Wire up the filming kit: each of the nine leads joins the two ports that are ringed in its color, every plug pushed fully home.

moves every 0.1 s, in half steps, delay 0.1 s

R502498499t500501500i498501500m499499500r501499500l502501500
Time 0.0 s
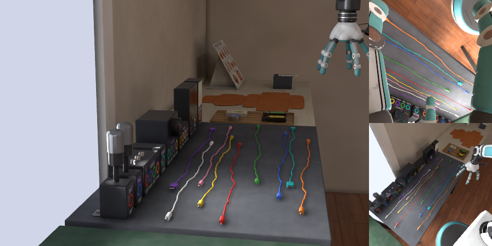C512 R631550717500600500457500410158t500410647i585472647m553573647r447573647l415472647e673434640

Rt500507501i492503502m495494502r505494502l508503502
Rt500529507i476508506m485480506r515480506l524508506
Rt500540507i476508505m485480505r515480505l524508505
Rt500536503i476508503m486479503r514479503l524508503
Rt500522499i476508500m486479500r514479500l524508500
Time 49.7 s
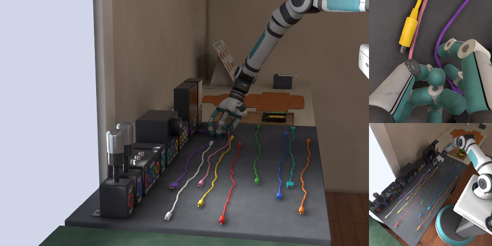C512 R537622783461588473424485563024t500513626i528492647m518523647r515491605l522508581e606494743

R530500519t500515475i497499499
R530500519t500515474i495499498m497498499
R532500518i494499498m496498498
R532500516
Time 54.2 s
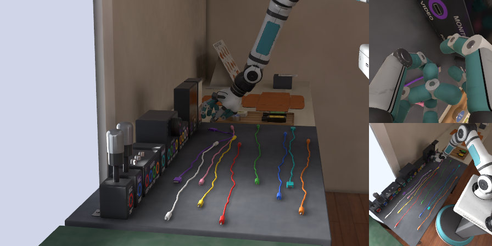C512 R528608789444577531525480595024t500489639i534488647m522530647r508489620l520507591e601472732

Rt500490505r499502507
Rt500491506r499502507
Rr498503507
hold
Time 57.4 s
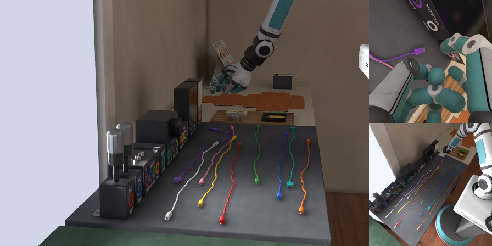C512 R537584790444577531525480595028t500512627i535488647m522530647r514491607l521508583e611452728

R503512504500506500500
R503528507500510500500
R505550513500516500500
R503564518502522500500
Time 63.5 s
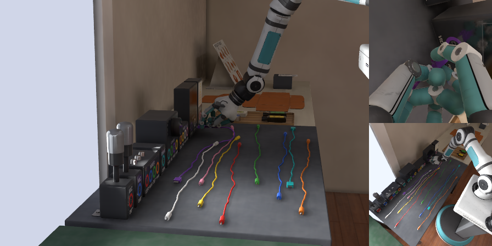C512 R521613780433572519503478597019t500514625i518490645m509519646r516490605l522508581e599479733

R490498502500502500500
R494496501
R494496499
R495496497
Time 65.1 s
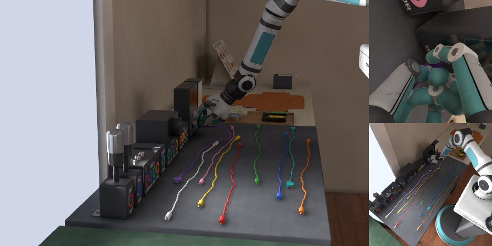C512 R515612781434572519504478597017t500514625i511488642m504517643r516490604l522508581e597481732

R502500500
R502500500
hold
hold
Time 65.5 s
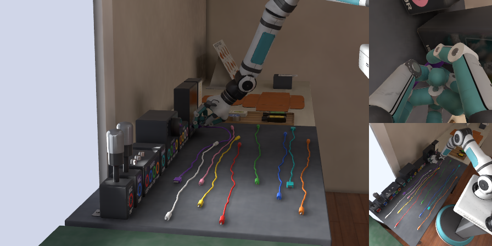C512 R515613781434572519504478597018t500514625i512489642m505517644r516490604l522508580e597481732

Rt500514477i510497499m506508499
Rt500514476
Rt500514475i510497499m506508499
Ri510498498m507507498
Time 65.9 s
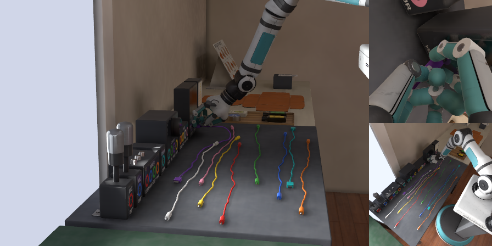C512 R514613781434572519504478597023t500514625i520486641m510524642r516490604l522508580e597481732

Ri516499503m510508502
Rt500514477i520501505m507506503
Ri524502506m504503503
Ri525504505
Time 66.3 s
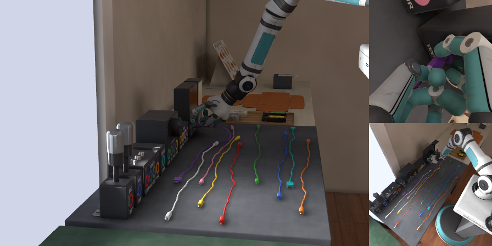C512 R515613781434572519504478597030t500514625i528486642m518531644r516490604l522508580e597481732

Rt500514476i525504504
Rt500514475i524504503
Ri522502503
Ri519500503
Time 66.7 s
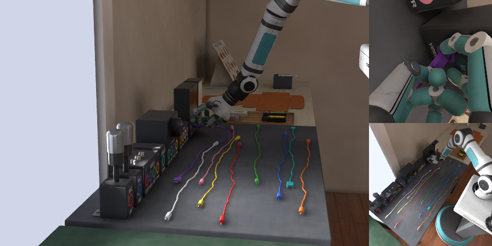C512 R516613781433572519503478597030t500514625i535488644m519531645r516490604l522508580e597481732

R492492501i516499504
R504496501500498500500i513497504
R518498501500492502500i511496504
R531502500498488502500i506495502
R536502499498488502500i496496499
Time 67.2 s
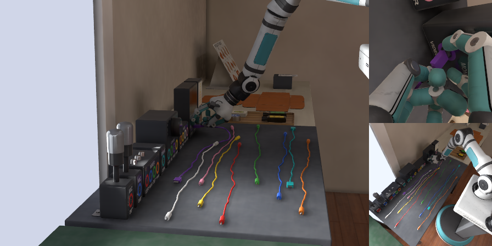C512 R518613781431571516499477597030t500514625i543485648m519531645r516490603l522508580e599481735

R526502499i491502498m501499501
Ri491505499m501498502
Ri494506500
Rm501498501
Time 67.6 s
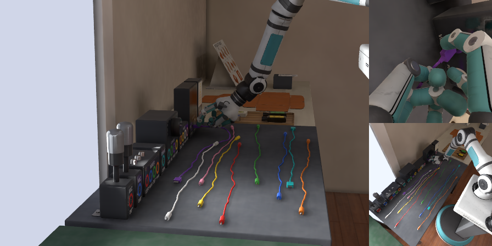C512 R523614781430571513496478597030t500514625i535486646m520530646r516490603l522508580e601481736

Ri491505500m495490500
Ri491504502m495491502
Ri491504501m494492501
Ri490504501m494492501
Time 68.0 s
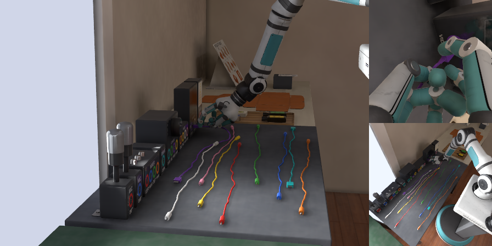C512 R523614781430571513496478597025t500514625i528490647m517523647r516490603l522508580e601481736

Ri490504500m493490498
Ri490504500
Ri491505499m496494498
Rt500514477i489507497m495493497
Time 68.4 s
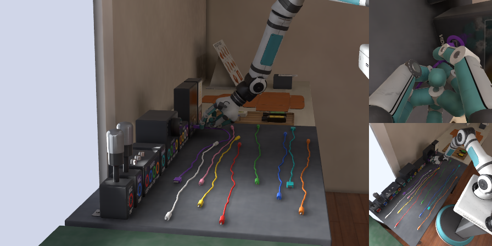C512 R523614781430571513496478597019t500514623i519493649m510515648r516489603l522508579e601481736

Ri490507496m495490496
Rm498495498
Rm500496499
Ri497504499m503497500
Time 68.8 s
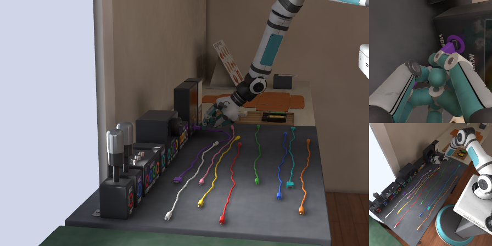C512 R523614781430571513496478597015t500515624i509496647m506511646r516489603l522508579e601481736

Rm506497500
Rt500513478i504500500m509506500
Ri510498501m508507500
Ri510497501m505509500
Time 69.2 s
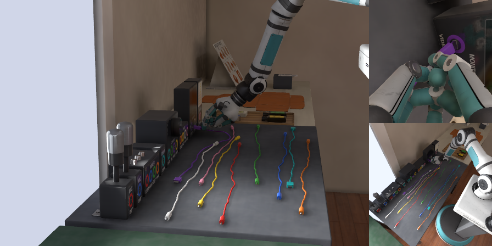C512 R523614781430571513496478597017t500515624i509497647m510512647r516489603l522508579e601481736

Rt500513477i510496500m503508500
Rt500513476i508497499m501504500
Rm500501500
hold
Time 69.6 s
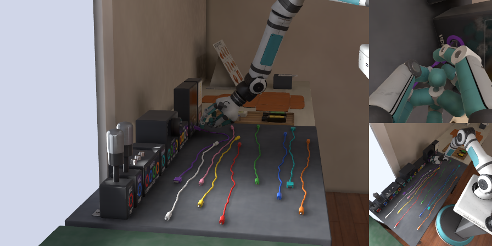C512 R523614781430571513496478597024t500515624i520493647m515521646r516489603l522508579e601481736

hold
Rt500513478m500499500
hold
Rt500513477
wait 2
R502494500
R502490500
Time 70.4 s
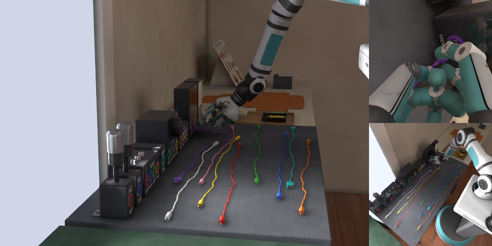C512 R523614781430571513496478597023t500515623i523492647m515520646r516489602l522508579e601481736

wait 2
Rt500513477
hold
Ri490503500m494492500
hold
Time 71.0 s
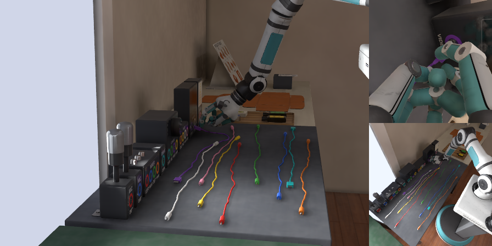C512 R523613781430571513496478597022t500515623i522493647m514519647r516489602l522508579e601480736

hold
Rt500513478
hold
Rt500513477
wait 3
Rt500513478
hold
hold
R497496496t500513477
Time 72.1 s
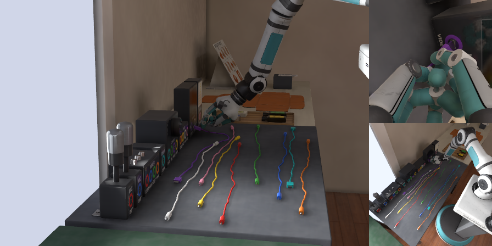C512 R523613781430571513496478597017t500515623i513495647m509512646r516489602l522508579e601480736

R493496495
R495494495
R497494494
R497494494t500513478
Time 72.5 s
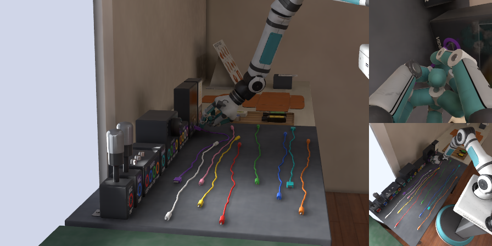C512 R521613780430571513496478597017t500515623i513495647m509512646r517489602l522508579e601480736

R497496496
R495496497
R493496497t500513477
R492496500
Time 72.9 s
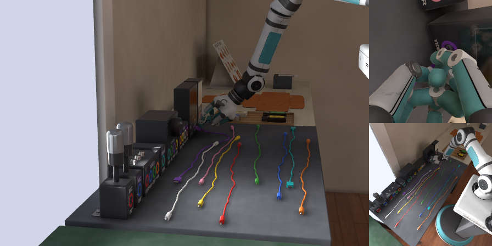C512 R520612780430571513496478597017t500515623i513495647m509512646r517489602l522508579e600480735

R492496500
R490496500
R490496502t500513478
hold
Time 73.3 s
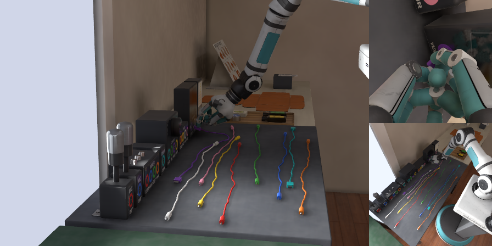C512 R518612780430571513496478597018t500515623i513495647m509512646r517489602l522508579e599480734

R502498498
R511500496
R520500496t500512477
R516500497
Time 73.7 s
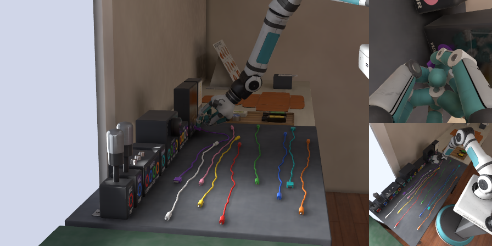C512 R519612780431571513496478597018t500516623i513495647m509512646r517489602l522508579e600480735

R506498499
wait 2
Ri510497500m506508500
hold
Ri510497500m506508500
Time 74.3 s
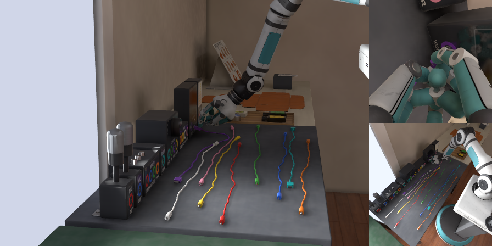C512 R520612780430571513496478597020t500515623i517494646m511515646r517489601l523508578e600480735

Ri511497500m507510500
Ri512496500m508511501
Ri510497500
hold
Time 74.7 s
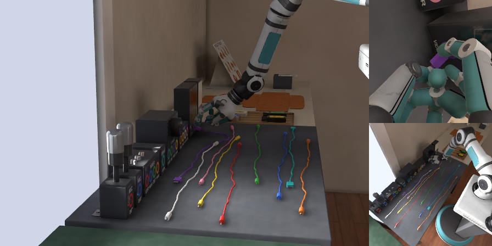C512 R520612780430571513496478597031t500515622i532490646m520528647r517488601l523508578e600480735

Ri503499500m501502500
hold
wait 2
R514482499
R527468501500500498500t500513477
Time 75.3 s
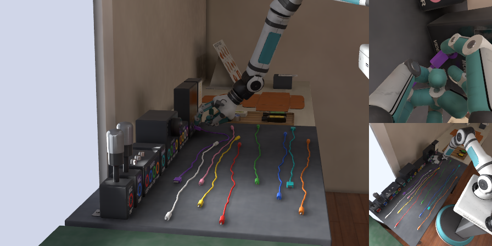C512 R521611780431571513496478597032t500515624i535489646m521529647r517488601l523508578e601479735

R531466512499500496500
R528476521499500494500
R517488515
R507496505
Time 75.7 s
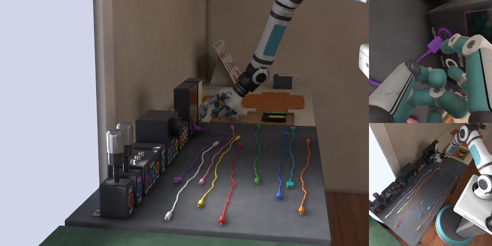C512 R526606783433573513495479598032t500515623i535489646m521530647r517488601l523508578e604474736

hold
hold
Rt500501503i502499500m501502500r494497509
Rt500479521r492500513
Rt500478514r492500513
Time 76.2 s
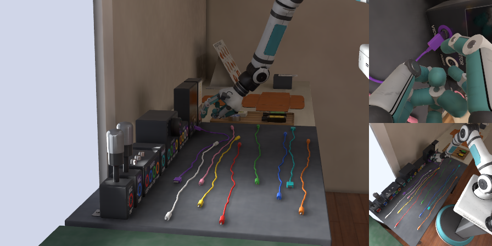C512 R526606783433573512495479598028t500509632i536488646m522531647r514488609l522507583e604473736

Rt500479510r493502512
Rt500478506r497502508
Rt500484505r498502507
Rt500490503r498502507
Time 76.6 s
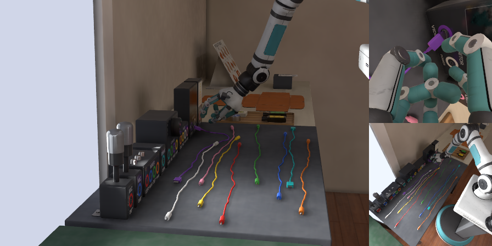C512 R526606783433573512495479598031t500481644i536488647m522531647r507490622l520506592e604473736

Rt500496502r498502507
Rt500497502r498502507
Rr499502505
hold
hold
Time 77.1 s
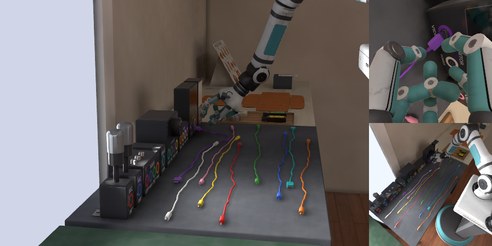C512 R526606783433573512495479598031t500476647i536488647m522531647r505493631l520506593e604473736

Rt500520497r505493488
Rt500529487r507490485
Rt500534474r506491485
Rt500532467r504494487
Rt500526470r501494489
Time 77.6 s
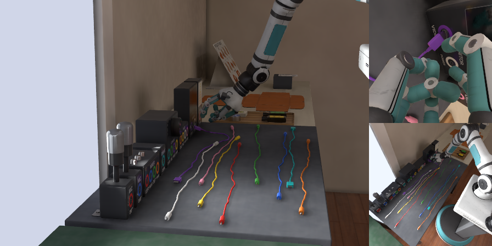C512 R526606783433573512495479598021t500499638i536488647m522531647r512488620l521506592e604473736

Rt500523473r499494489
Rt500522473r498493488
Rt500522473r498492487
Rt500520471r498491486
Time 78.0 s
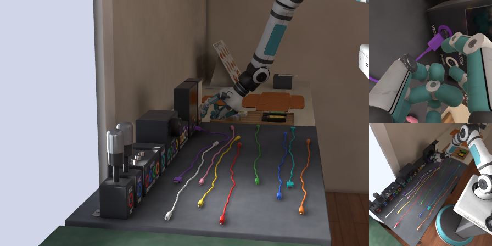C512 R526606783433573512495479598027t500509631i536488647m522531647r515491613l521507588e604473736

Rt500518470r498491486
Rt500518470r498491485
hold
Rr498491485
R500500500501494504500r498492485
R498504502501488508500
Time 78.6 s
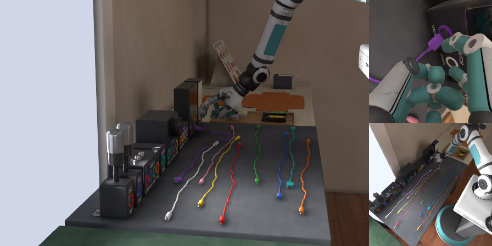C512 R526606783433573512495479598028t500511628i536488647m522531647r514491609l521508585e604473736

R499512504502482512500r498492485
R497516507501476516500r498492485
R497518507499472518500
R495518507500470520500
